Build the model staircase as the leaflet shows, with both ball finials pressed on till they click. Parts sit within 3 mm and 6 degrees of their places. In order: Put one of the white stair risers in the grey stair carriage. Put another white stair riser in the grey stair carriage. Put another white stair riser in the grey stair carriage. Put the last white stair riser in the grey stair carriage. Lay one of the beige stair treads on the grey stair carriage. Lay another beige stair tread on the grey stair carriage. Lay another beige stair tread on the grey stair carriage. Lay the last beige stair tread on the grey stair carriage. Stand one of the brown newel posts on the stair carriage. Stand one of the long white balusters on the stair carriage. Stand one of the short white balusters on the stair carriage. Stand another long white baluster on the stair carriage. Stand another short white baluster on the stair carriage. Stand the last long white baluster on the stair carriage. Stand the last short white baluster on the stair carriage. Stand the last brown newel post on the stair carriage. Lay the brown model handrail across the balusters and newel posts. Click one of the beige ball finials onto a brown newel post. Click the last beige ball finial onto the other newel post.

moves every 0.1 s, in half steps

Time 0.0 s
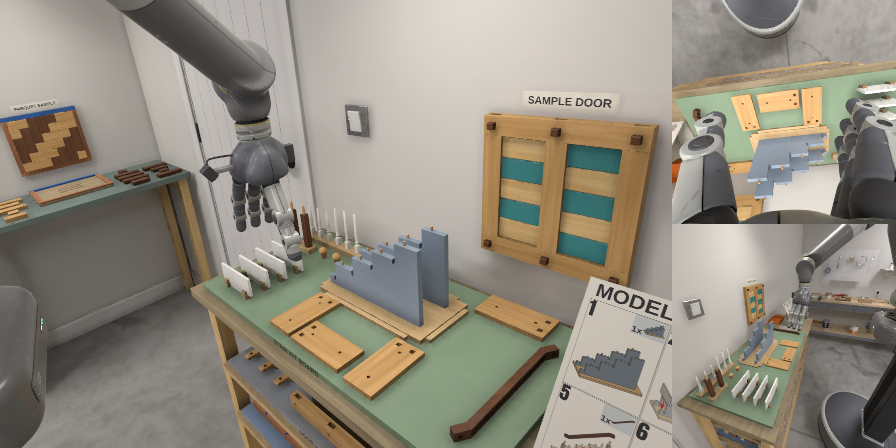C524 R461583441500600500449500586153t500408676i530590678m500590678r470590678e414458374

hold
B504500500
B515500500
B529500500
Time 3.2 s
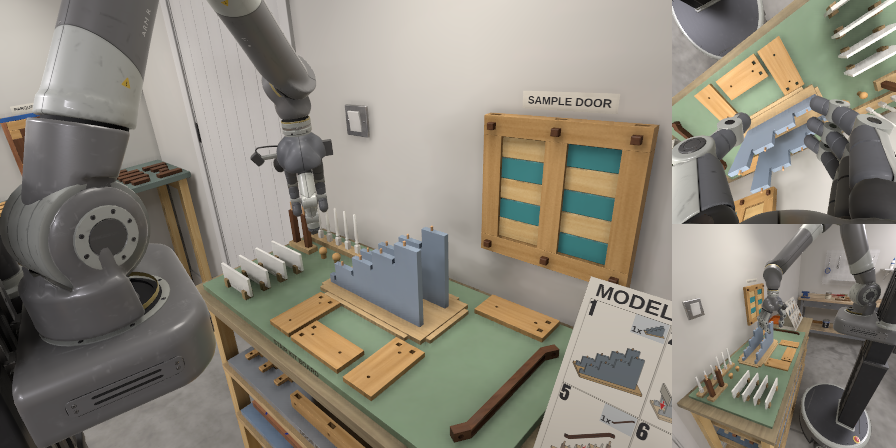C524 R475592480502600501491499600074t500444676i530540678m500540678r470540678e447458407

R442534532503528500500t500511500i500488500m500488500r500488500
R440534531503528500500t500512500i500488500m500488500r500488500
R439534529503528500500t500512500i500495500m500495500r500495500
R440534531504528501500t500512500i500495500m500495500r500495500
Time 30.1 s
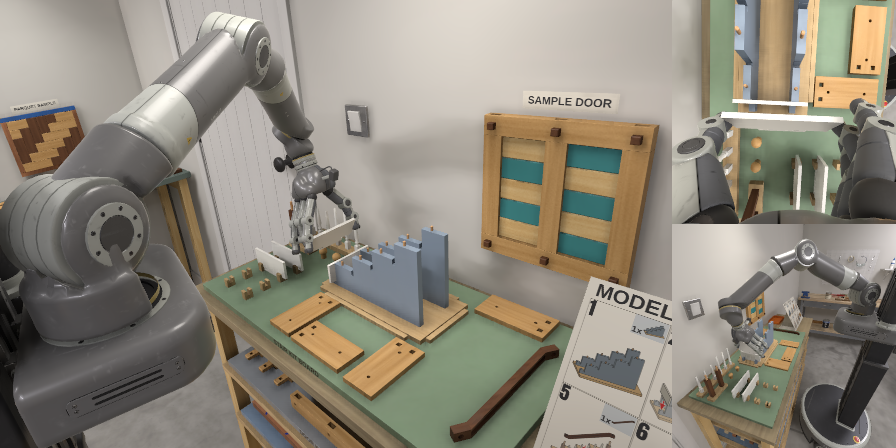C524 R483619513526592470425500434134t500419676i530595677m500575678r470595676e458504449

R512460491470500473500
R517466490470500473500
R523470485470500473500
R536476474473500475500
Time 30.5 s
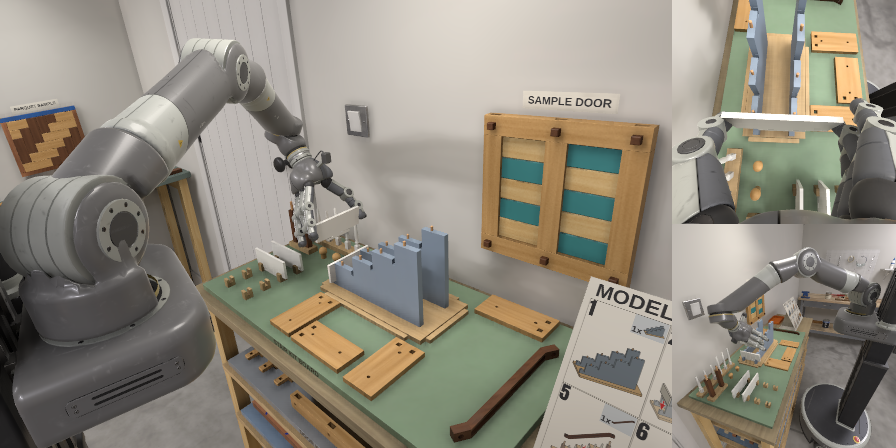C524 R488611510542577452425500434134t500419676i530595677m500575678r470595676e446512456

R549486467480500480500
R557506460488500489500
R556524461
R540546472
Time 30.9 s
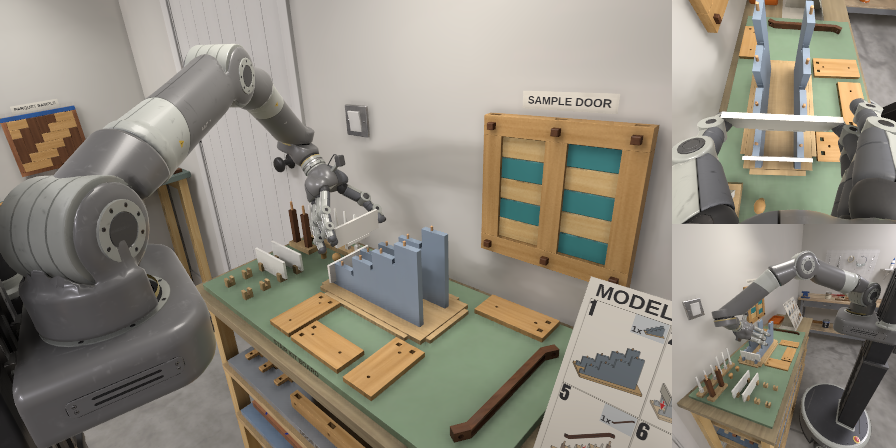C524 R500614502547570446425500434134t500419676i530595677m500575678r470595676e448514456

R522558484
R508552493
R501534498
R500518500
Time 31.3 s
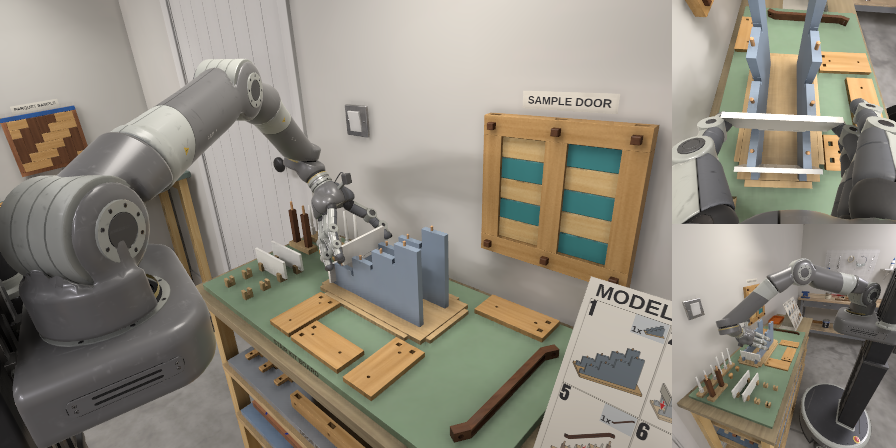C524 R502624500547570446425500434134t500419676i530595677m500575678r470595676e450521458

R500508500
R500504500
R500504500
hold
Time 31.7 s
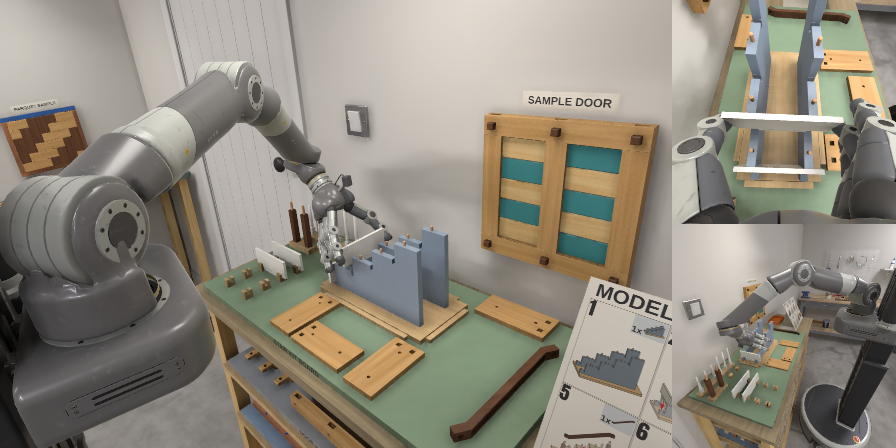C524 R502625501547570446425500434134t500419676i530595677m500575678r470595676e450522458

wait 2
R501500498
R502504497
R502508497500500497500
R502510497
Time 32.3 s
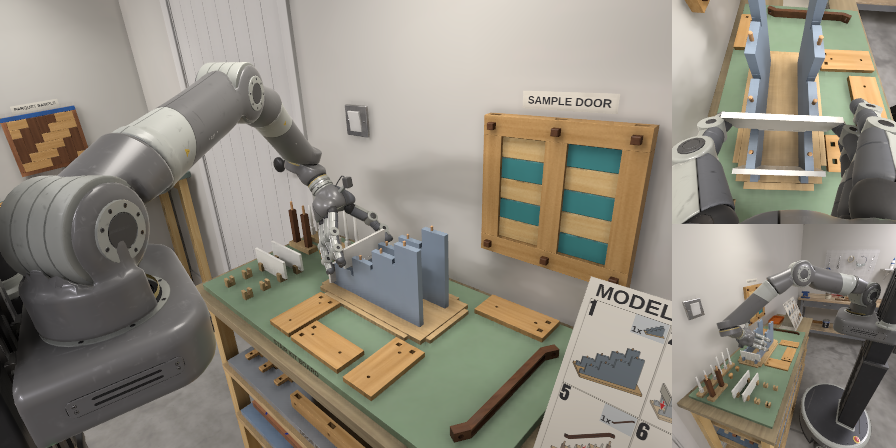C524 R502626500548569446425500434134t500419676i530595677m500575678r470595676e450522458

R502508497
R504508495
R504508495
R501508498
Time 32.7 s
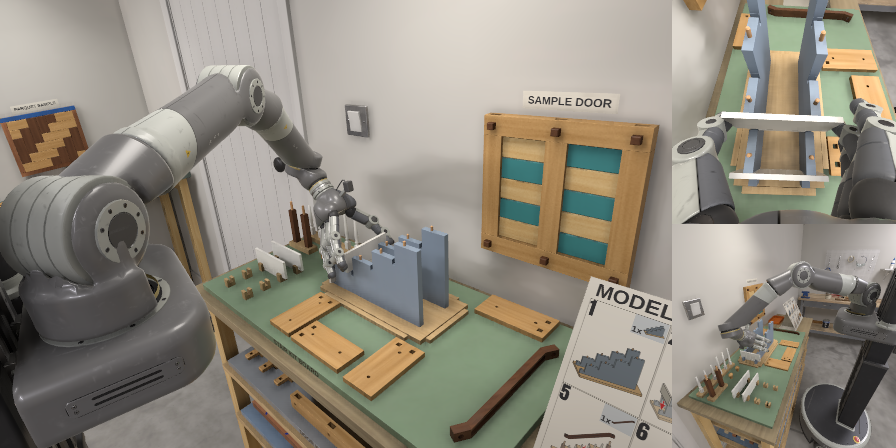C524 R503628499548569446425501434134t500419676i530595677m500575678r470595676e451523458

R500508497501498498500
R500510497
R500510500500500500500
R503510500
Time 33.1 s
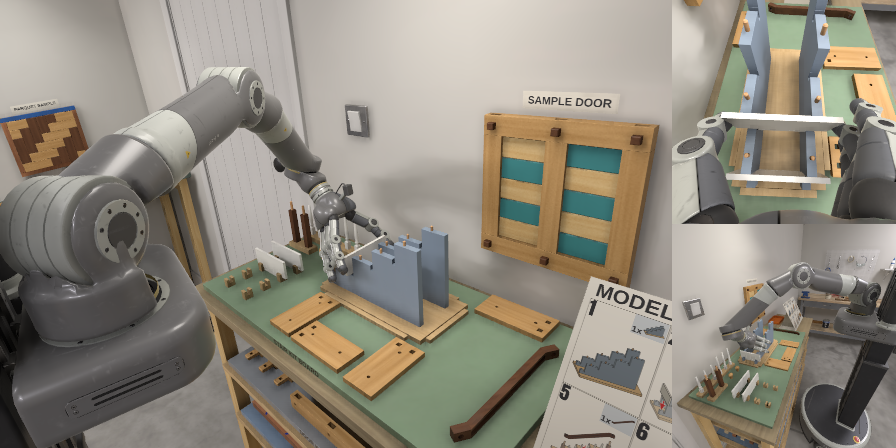C524 R503630499549569446425501434134t500418676i530595677m500575678r470595676e450525458

R501510498
R500510500
R500510500
R501510498
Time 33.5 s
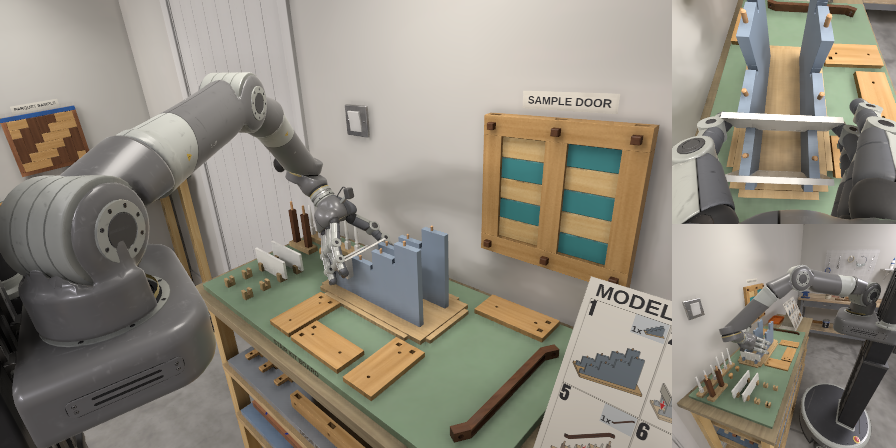C524 R503632499548569446425501434134t500419676i530595677m500576678r470595676e451527459

R501508498
hold
R500500500500500500500
hold
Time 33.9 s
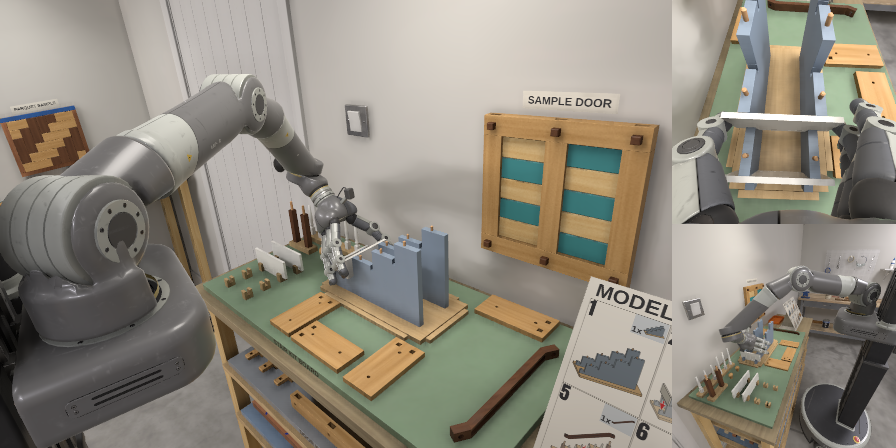C524 R503633499548569446425500434134t500419676i530595677m500576678r470595676e451527459

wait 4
Rt500517504m500471502
Rt500516504m500479504r500499500
Rt500508504i500498501m500487504r500498501
Rt500501503i500497501m500503502r500497501
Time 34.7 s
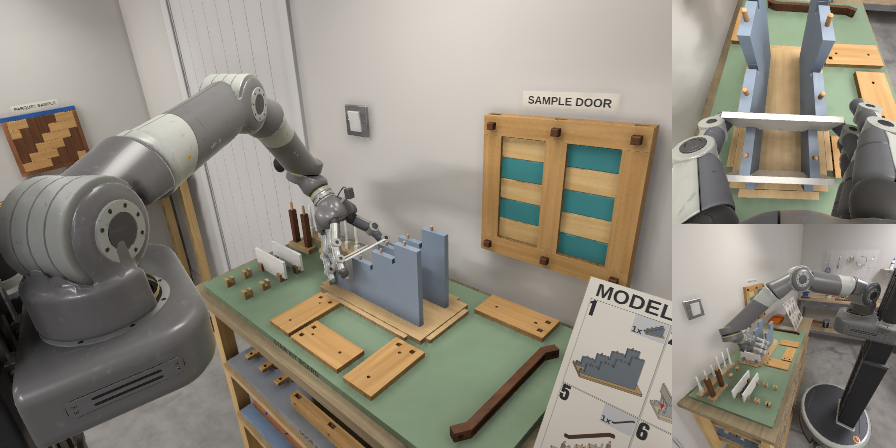C524 R503632500548569446425501434136t500418677i530594677m500576679r470594677e451527459

Rt500491499i500496501m500510500r500497501
Rt500491499i500497501m500508500r500497501
Rm500508499
Rt500496499m500506498
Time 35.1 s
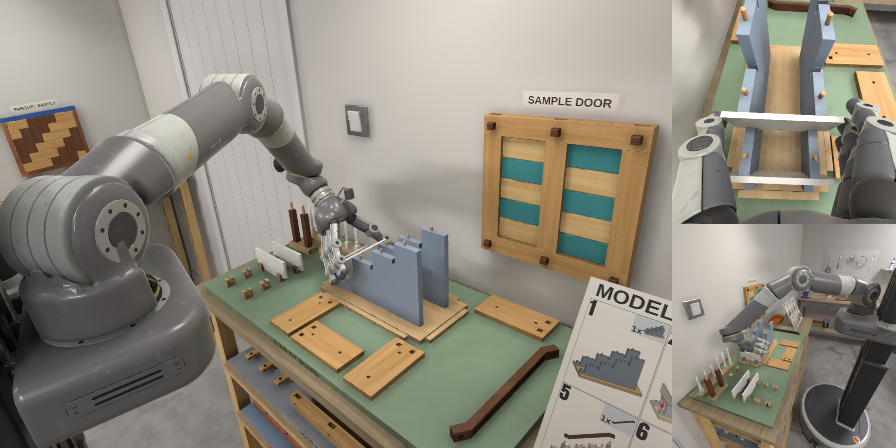C524 R503633499548569446425501434153t500409676i530591678m500587679r470591678e451527459

Rm500505499
hold
R500488497
R500470497t500499500
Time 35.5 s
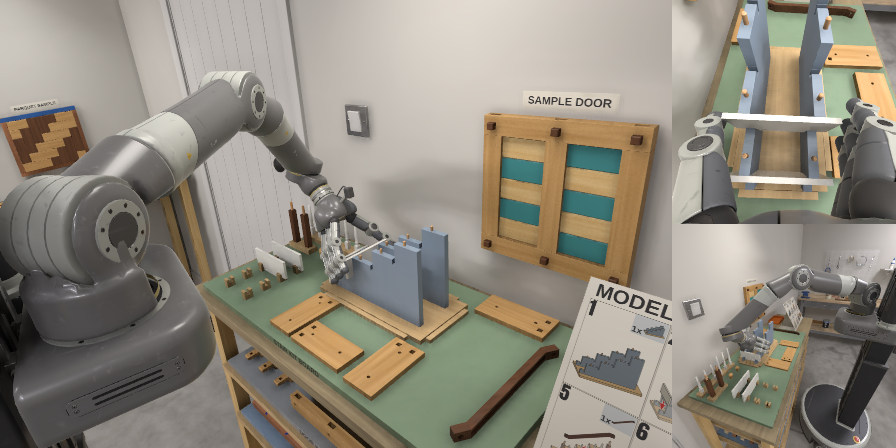C524 R503631499548569446425501434153t500408676i530590678m500591678r470591678e450526459

R500446500505500504500
R499428502511500508500
R499430502515500513500
R496444502515500513500
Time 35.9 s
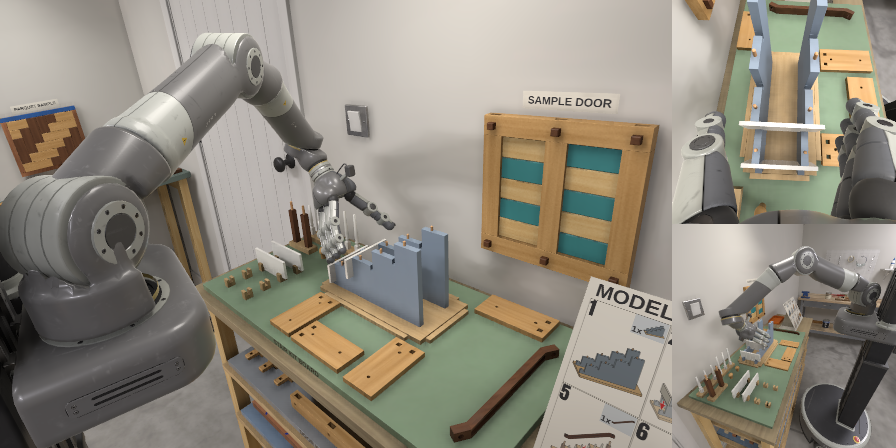C524 R502617500543577453425501433153t500407676i530590678m500591678r470591678e453510453

R491476508515500513500
R488508513513502512500
R489516515508502509500
R491508513505500506500
